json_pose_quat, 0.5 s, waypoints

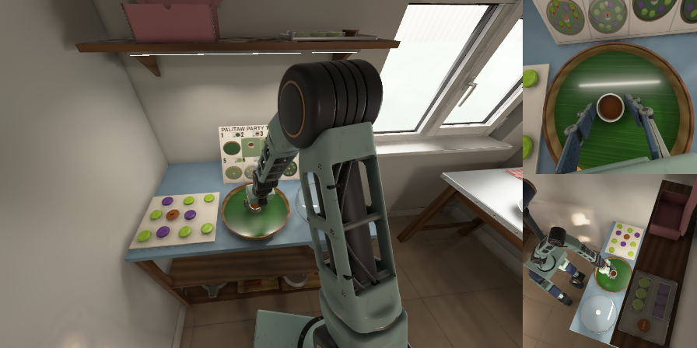R 503 227 47, 37 18 -91, 42 -91 -1, 66. Camera 4 145 673, 74 8 -66, 11 -99 0
{"arm": {"position": [0.503, 0.227, 0.047], "rotation": [0.049, -0.955, -0.208, -0.205], "gripper": 0.066}}

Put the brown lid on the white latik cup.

{"arm": {"position": [0.488, 0.290, 0.085], "rotation": [0.059, -0.944, -0.255, -0.202], "gripper": 0.034}}
